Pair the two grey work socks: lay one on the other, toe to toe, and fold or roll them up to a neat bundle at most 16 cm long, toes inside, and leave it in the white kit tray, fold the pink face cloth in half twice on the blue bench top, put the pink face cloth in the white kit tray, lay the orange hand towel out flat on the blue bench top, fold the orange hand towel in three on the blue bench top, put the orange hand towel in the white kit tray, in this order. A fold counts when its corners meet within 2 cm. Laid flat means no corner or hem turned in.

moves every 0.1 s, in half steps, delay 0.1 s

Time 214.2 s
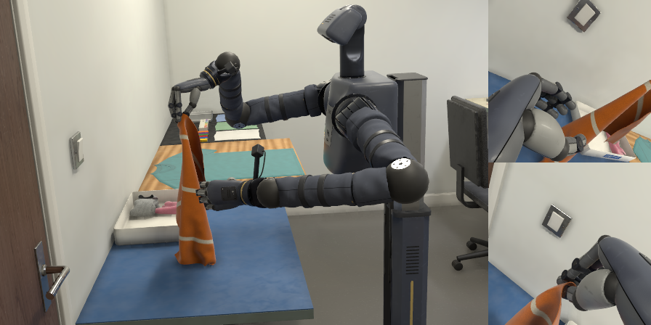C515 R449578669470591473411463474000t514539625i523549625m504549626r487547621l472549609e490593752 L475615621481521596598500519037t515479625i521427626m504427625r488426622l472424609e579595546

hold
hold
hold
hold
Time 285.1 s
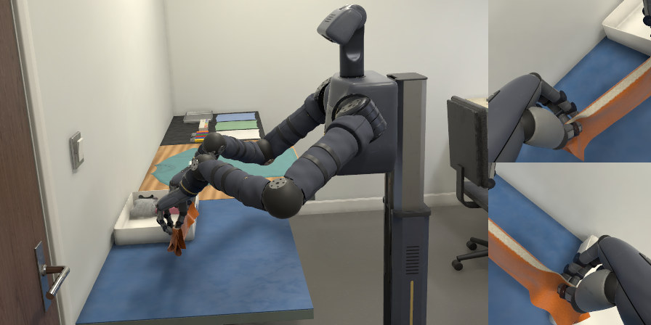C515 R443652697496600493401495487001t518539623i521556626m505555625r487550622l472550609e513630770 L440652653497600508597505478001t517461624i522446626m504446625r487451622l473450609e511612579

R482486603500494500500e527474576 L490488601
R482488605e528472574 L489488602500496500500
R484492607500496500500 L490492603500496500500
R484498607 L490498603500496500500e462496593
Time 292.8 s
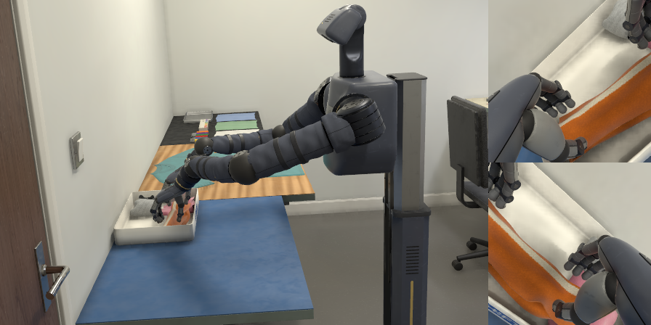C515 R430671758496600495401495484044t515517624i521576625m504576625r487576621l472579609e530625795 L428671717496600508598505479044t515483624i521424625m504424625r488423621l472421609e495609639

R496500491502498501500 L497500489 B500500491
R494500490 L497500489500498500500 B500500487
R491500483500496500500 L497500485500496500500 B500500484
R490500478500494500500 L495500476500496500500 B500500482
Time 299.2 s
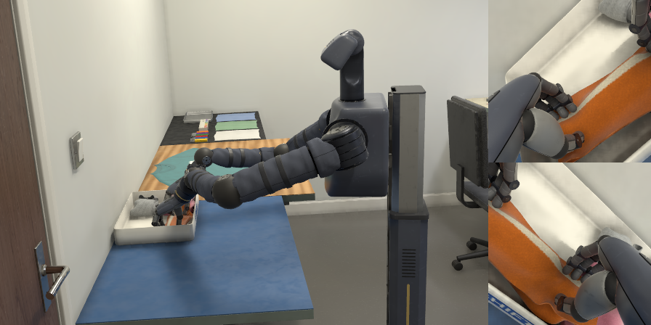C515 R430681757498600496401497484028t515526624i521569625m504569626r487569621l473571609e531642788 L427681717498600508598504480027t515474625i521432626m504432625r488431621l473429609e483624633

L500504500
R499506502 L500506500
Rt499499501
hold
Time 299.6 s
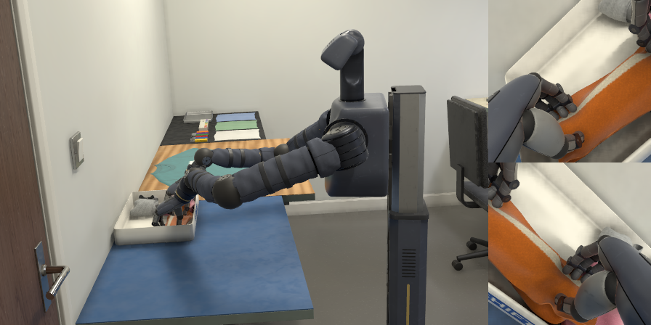C515 R430681757498600496401497484028t516526624i521569625m504569626r487569621l473571609e531642788 L428681717498600508598504480027t515474624i521432626m504432625r488431621l473429609e483624633

L500504500498500499500m499498502
Lt501501500
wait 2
L498506499m500498501
Ri499500500
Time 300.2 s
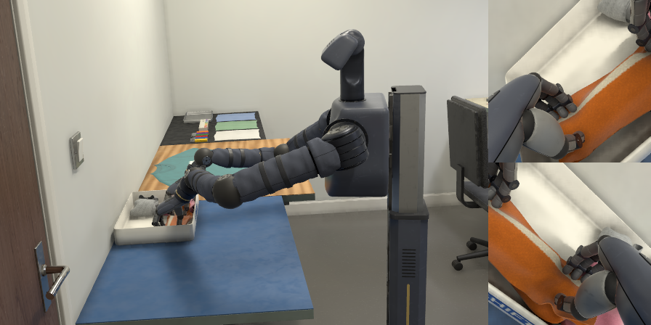C515 R430681757498600496401497484028t515526625i520569625m504569626r487569621l473571609e531642788 L428681717497600508598504480028t515475624i521432626m504432625r488431621l473429609e483624633

hold
R500508500 L498508499
Ri500499500
Rt498498499
Lt499500500
hold
Rt499498500i501500500 Lm500497501
Rt500502501i501495500m500494500r500496500l500495500 L500508500t500495500i500506500m500504500r500504500l500505500
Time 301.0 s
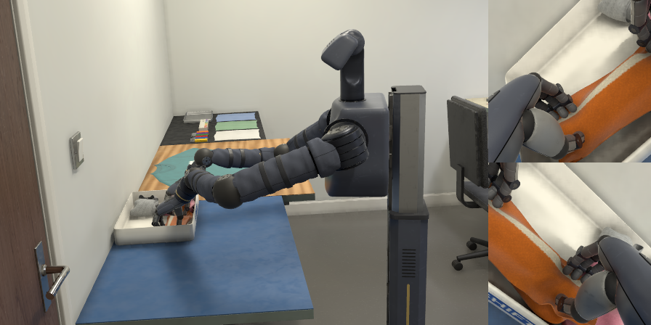C515 R430681757498600496401497484028t515525624i521568625m504569626r487569621l473571609e531642788 L428681717497600508598504480028t515475624i521432626m504432625r488431621l473429609e483624633

R499508502t500503501 Lm500505500
Ri500495500m500494500r500495500l500495500 Lt500495500i500506500r500504500l500505500
R499510502t500505500i500494500m500493499r500495500l500494500 Lt500495500i500507500m500504501r500505500l500506500
Rt500506500i500494500m500493499 L500510500t500495500i500507500m500504501l500506500
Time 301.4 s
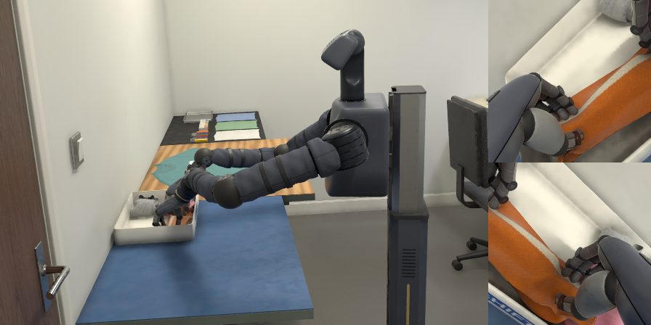C515 R430681757498600496401497484022t515527625i521564626m504563626r487564621l472565609e531642788 L427681717497600508598504480019t515471625i521438626m504436625r488435621l472435610e483624633

Ri500494499m500493499r500495500l500494500 Lt500494500i500508499m500505500r500505500l500506500
Rt500507499i500493499m500494499r500495500l500494500 Lt500493500i500509499m500503500r500505500l500506500
Rt500507499i500494499m500494499r500495500l500494500 Lt500494499i500509499m500501499r500505500l500506500
Rt500508499m500494499r500495500l500494500 Lt500497499i500507499r500505500l500506500
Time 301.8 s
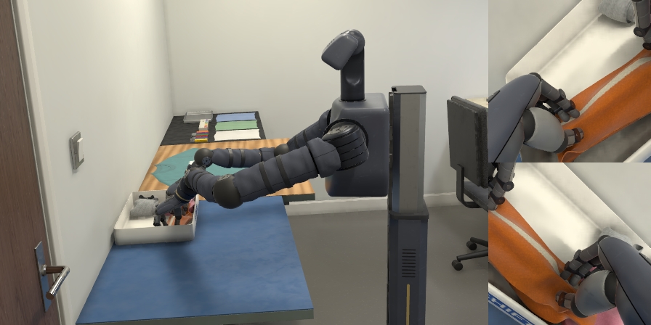C515 R430681757497600496401497484011t515531625i522557626m504557626r487558622l472557610e531642788 L427681717497600508598504480013t515469626i521443627m504439626r488441622l472443610e483624633

R499512502t500502500i499495500m500494500r500495500l500494500 Lt501489497i499507497m500504499r500509500
Ri499495500m500494500r500495500l500494500 L500512500t501482495i499510496m500505499
Ri500494500m500496499r500495500 L500510500t502476493i499512495m500506499
Ri500493499m500499499r500494500 Lm500505498
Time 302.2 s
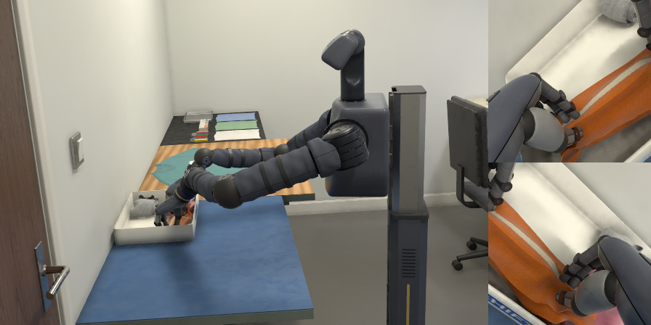C515 R430681757497600496401496484009t515530625i521554626m504553627r487553622l472550610e531642788 L427681717497600508598504480006t515464625i521444626m504441625r487447623l472447610e483624633

Rt500505499m500497499r500494500
Rt500512497i499494498m500495498 Lt501482493i499513495r500503499l500501500
R501512503t501519495i499492497m501494498
Rt501524493i499490496m501493497
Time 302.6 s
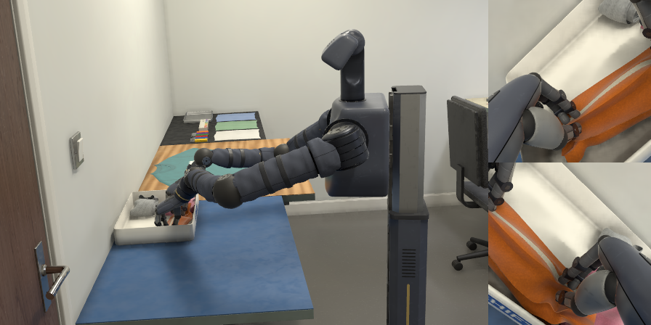C515 R430681757497600496401497484004t516532625i521551626m504551626r487549623l472549610e531642788 L427681717497600508598504480003t516461624i522443627m504443624r487447623l472448610e483624633

Rt501522493i499490496
Rt501521493r501496498
Ri499489496m500493497
hold
Rt501521493
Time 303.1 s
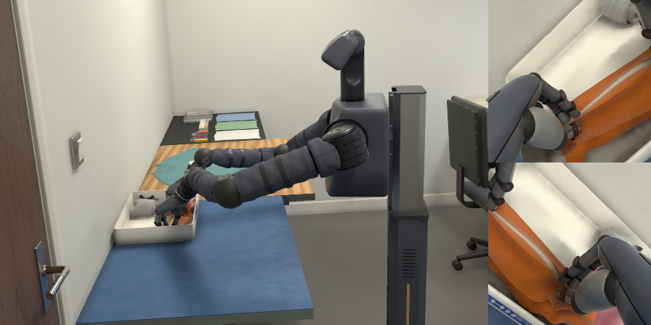C515 R430681757497600496401496484002t516534625i522551626m504551626r487547622l472549610e531642788 L427681717497600508598505480003t516461624i522443627m504443624r487447623l472448610e483624633

Ri498489495m501493497
Rt501522492
Rm501493497
hold
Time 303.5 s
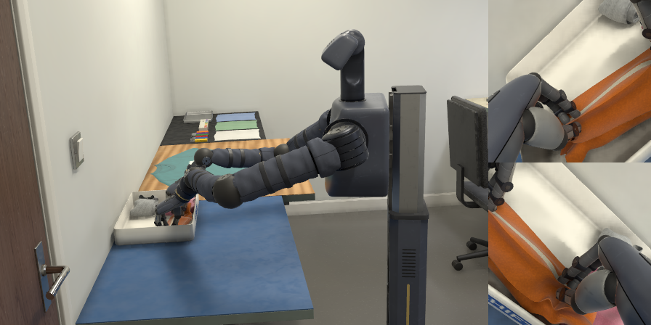C515 R430681757497600496401496484002t516534625i522551626m504550626r487547622l472549610e531642788 L427681717497600508598504480003t516461624i522443627m504443624r487448623l472448610e483624633

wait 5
R499512502t500519494i498490497m500495498r500500499l500501500 Lt501487495i498511496m500502500r500501499l500499500
R497512501t499508497i499501499m499504499r500507500l499509501 L497512501t500497498i499502498m500496501r500494500l499492500
R495512501t499496499i499513500m500510499r500518500l499515500 L496512500t499509500i499492499m500490501r500490499l500484500
R493512500t499491500i500516500m500516500r500520501l500518500 L493512500t499513501i500489499m500488501r501486499l500484500
R491510499t499489500i500516499m500515500r501517500l501511499 L490508501t499514501i500488499m500489501r501487499
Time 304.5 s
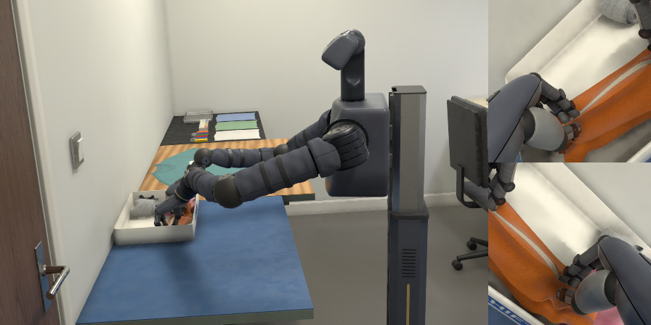C515 R430681757497600496401497484005t516534624i521555626m504554625r487553621l471557610e530642788 L427681717497600508598504480006t516463623i521442626m504441624r487443622l471441610e483624634

R493510500t499490500i500513499l501507499 L492506502t499512501i500490500m500491501r501488499l501495499
R493510500t499491500r500503500l501504499 L495506501t500510501i500497500r500495500
Ri500505500 L495506501t500509501m500496501r499500500
R493508500t498493501m500502501r499499500 L493506500i500502501r499502501l500499500
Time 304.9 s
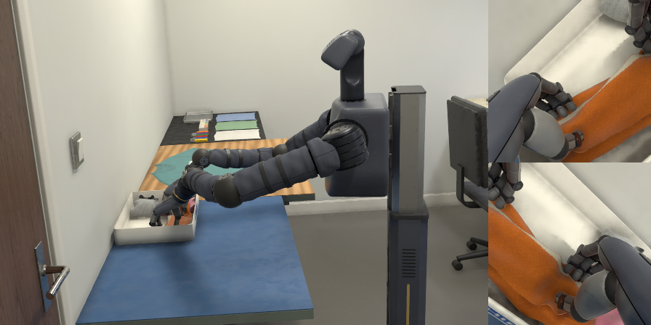C515 R428682757498600496401497484029t516526623i521572624m504568625r488570622l472570609e529642787 L426681717498600508598504480029t515475624i521431625m504430625r488429621l473430609e483624635

R493508500t499503500m500500501r500497500l500498500 L493506500t500497500i499500500m500499500r500505501l500503500
R494508499t500512498i500497500m500498499 L493506500t501488498i500502499m500501500
Rt501519496i500493499m500496499 Lt501482496i500505498m500503499r500503500
R497506501 Lt501484496
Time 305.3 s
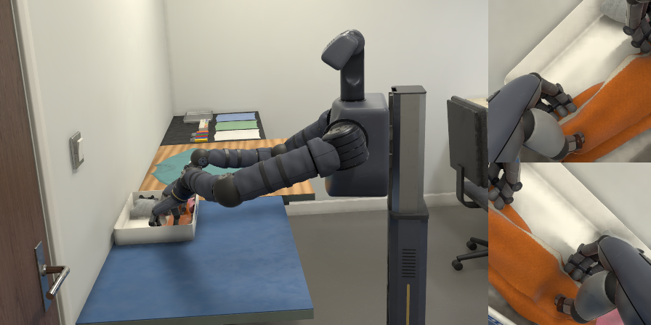C515 R427682757498600496401497484025t515530623i521571624m504568625r488567622l472569609e528641786 L424682717498600507598504480023t515470623i521433625m504431625r488434622l473432609e483624635

Rt501511497i500494499m500497499r500499500l500499500 Lt500492498r500501500l500501500
R500504500t500504500i500497500m500498500r500498500l500498500 Lt500500501i500501500r500502500
Rt499498501i500500501r500497500l500497500 Lt500504502i500500501m500500501l500502500
Rt499496502 Lt500505502i500499501
